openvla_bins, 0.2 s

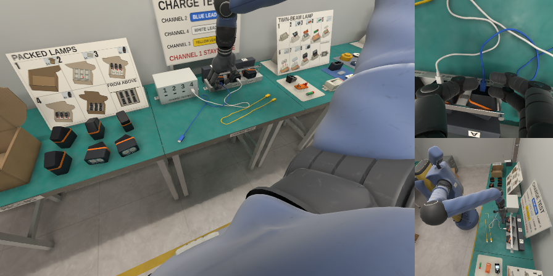R 78 -276 830, 3 48 88, -92 36 -17, 19, tips 0 -22 158, 15 20 160, -15 20 160. Base. Camera 518, 0 -64 -77

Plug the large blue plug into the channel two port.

131 124 108 126 116 114 32 128 128 128 128 128 128 128 128 128 128 128 128
